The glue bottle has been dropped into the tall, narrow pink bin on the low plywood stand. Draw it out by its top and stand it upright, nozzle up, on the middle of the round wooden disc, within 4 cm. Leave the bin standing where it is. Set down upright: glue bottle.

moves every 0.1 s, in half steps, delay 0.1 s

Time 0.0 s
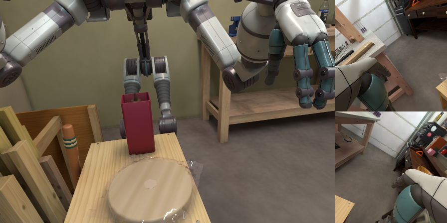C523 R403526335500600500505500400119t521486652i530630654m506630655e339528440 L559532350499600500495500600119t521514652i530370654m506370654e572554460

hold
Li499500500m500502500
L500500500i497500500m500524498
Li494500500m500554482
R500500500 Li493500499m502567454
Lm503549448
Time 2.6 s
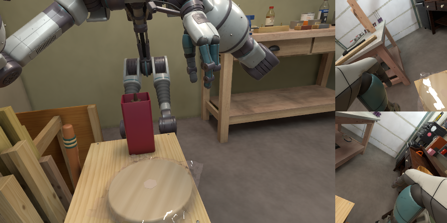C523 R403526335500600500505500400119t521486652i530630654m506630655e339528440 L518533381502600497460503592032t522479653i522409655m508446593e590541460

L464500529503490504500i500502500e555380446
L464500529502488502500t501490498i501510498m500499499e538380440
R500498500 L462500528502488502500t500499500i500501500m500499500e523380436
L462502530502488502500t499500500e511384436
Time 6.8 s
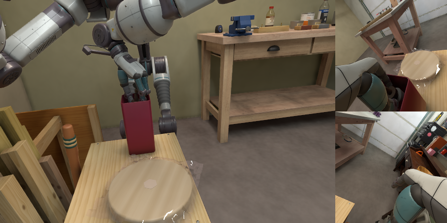C523 R403526335500600500505500400119t521486652i530630654m506630655e339528440 L468560419503600498419504559018t521468654i522415655m508445593e542472399

Lt501489497i501511497m500500497
Lt502481495i502516496m500501496
L500498500t502481495i503517496
L500490500t502481495i503518495m500500496
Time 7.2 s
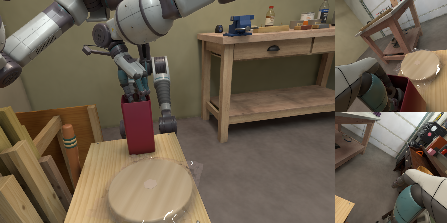C523 R403526335500600500505500400119t521486652i530630654m506630655e339528440 L468560419503600498419504559015t521467653i523417655m508446590e542473399

L500478500m500500496
L500458500m500500496
L500438500m500500496e506452499
L500416498e500422500
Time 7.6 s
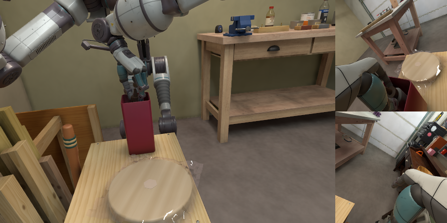C523 R403526335500600500505500400119t521486652i530630654m506630655e339528440 L468554419503600497419504559015t521467653i523417655m508446585e543470399

L500404498m501500496e496390503
L500396498502500500500e493352509
L500392498m500500497e495346519
L500390500e506376525
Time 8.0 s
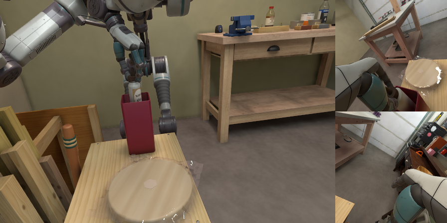C523 R403526335500600500505500400119t521486652i530630654m506630655e339528440 L468535419503600498419504559015t521467653i523417655m509446581e543449399

L500386498m500499498e518406528
L503392493e521410533
L504394485e521388546
L509410462e522380557
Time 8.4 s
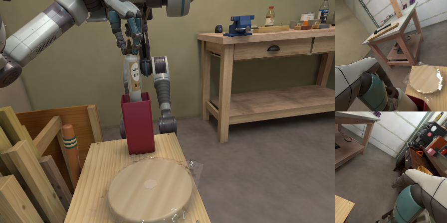C523 R403526335500600500505500400119t521486652i530630654m506630655e339528440 L469512418502600498419503559016t521467653i523417655m509445579e545427405

L515432435e536410553
L523460408e545464534
L527486393e549504515
L527506389e539520504
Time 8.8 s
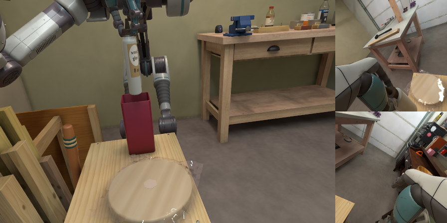C523 R403526336501600499505499400119t521486652i530630654m506630655e339528441 L472500404503600499419503559016t521467653i523417655m509445579e553409414

L525514393e528524500
L524522398e521528495
L524534400e517536490
L523552404e508542485
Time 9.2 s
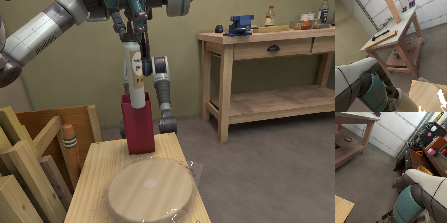C523 R403526335500600500505500400119t521486652i530630654m506630655e339528440 L477503382503600499419503559016t521467653i523417655m509445579e559414415

L522566412e501546482
L516580427e497550478
L512590442e490556475
L510600460e488558475
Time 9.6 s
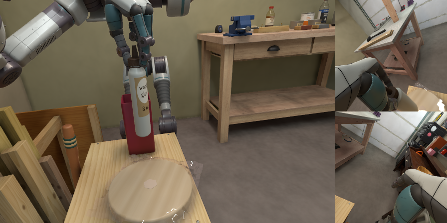C523 R403526335500600500505500400119t521486652i530630654m506630655e339528440 L481517365503600500419503559016t521467653i523417655m509445579e560423411

L506604473
L502600486e493576477
L499592496
L498576502
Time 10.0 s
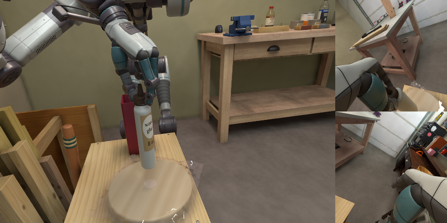C523 R403526335500600500505500400119t521486652i530630654m506630655e339528440 L483535359503600499419503559016t521467653i523417655m509445579e558436406

L498558502
L498540502
L500528502
L500514502t503481495
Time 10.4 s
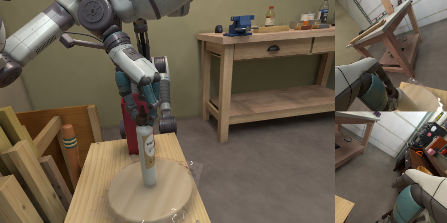C523 R403526335500600500505500400119t521486652i530630654m506630655e339528440 L482549359503600498419503559016t521467653i523417655m509445579e557445404

L500504500
hold
hold
hold
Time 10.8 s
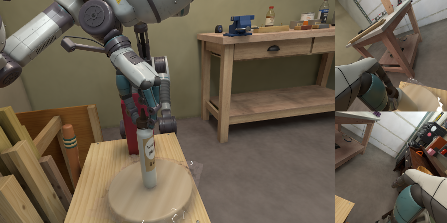C523 R403526335500600500505500400119t521486652i530630654m506630655e339528440 L483550359503600498419503559016t522467653i523417655m509445579e557447404

L500502502
L500508502e496500499
L500510500e492504497
L500510500e498504498
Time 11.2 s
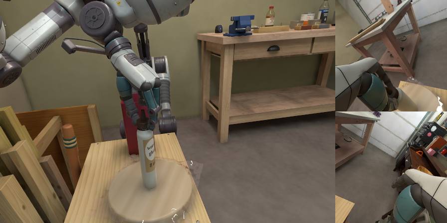C523 R403526335500600500505500400119t521486652i530630654m506630655e339528440 L483552360503600498419503559016t522467653i523417655m509445579e557447403

L500510500e498508498
L500512502e498508498
L500498500
hold
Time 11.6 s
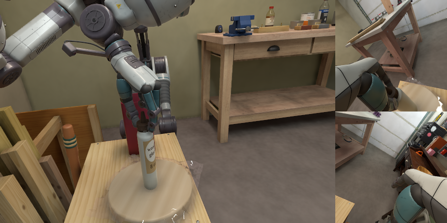C523 R403526336500600499505499400119t521486652i530630654m506630655e339528440 L483552360503600498419503559016t522467653i523417654m509445579e556448403

hold
hold
hold
hold
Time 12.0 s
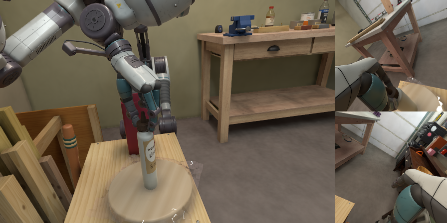C523 R403526335500600500505500400119t521486652i530630654m506630655e339528440 L483552360503600498419503559016t522467653i523417654m509445579e557448403

L500502498t501490498i501509498
Lt500501500i500501500
L500502500i500499500
hold
Lt501500500i500499500
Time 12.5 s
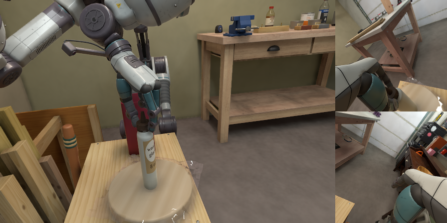C523 R403526335500600500505500400119t521486652i530630654m506630655e339528440 L483552359503600498419503559019t522469653i523416655m509445579e557448403

Lt500501500i500499500
Lt500505500i499495500m500500501
Lt500510500i499490500m500501507
L500500500t500512500i499489500
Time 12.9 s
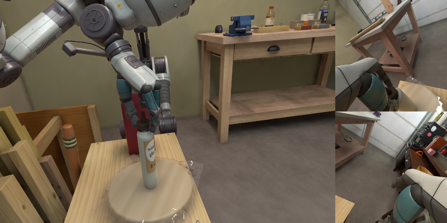C523 R403526335500600500505500400119t521486652i530630654m506630655e339528440 L483553359503600498419503559023t522472653i523412655m509445579e557448403

L500496500t500512500i499489500m500500507
L500488500t500511500i500489500m499500507
L500476500t500510500i500489500m499500507
L500456500t500510500i500489500
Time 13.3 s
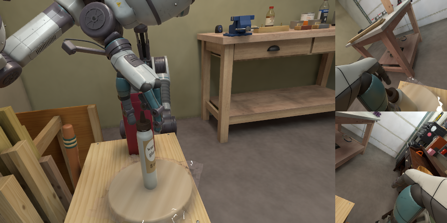C523 R403526335500600500505500400119t521486652i530630654m506630655e339528440 L483551359503600498419503559044t522486653i522398655m509446589e557447403

Re498500500 L500436500t500511500i500489500e507458509
L496416503t500511500i500489500e506444513
L487408508t500512500i500489500e504444514
L473416520t500511500i500492500e489454508
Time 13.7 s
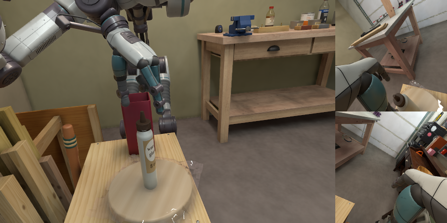C523 R403526335500600500505500400119t521486652i530630654m506630655e339528440 L482540360503600498419503559061t521497654i522386655m508446592e558440405

L460434530i500494500
L454454531
L458470528
L469482521
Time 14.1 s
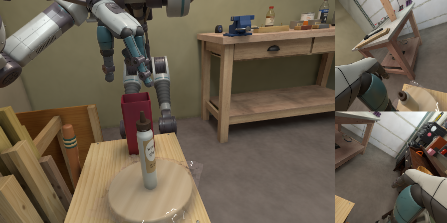C523 R403526335500600500505500400119t521486652i530630654m506630655e339528440 L474524366503600498419503559077t521508654i522377655m508446592e555432406

L482488513
L491496507
hold
L500500500
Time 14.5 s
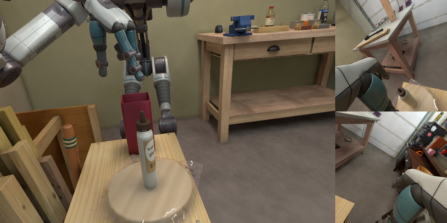C523 R403526335500600500505500400119t521486652i530630654m506630655e339528440 L470522368503600498419503559076t521508654i522378655m508446592e552431405

hold
hold
hold
hold
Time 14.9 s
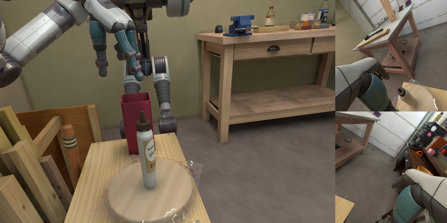C523 R403526335500600500505500400119t521486652i530630654m506630655e339528440 L470522368503600498419503559076t521508654i522378655m508446592e552431405

hold
hold
hold
hold
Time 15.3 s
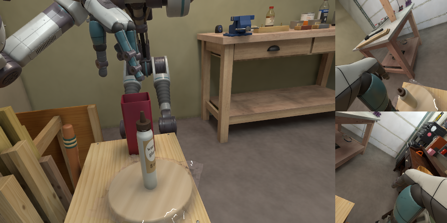C523 R403526335500600500505500400119t521486652i530630654m506630655e339528440 L470522368503600498419503559076t521508654i522378655m508446592e552431405

done
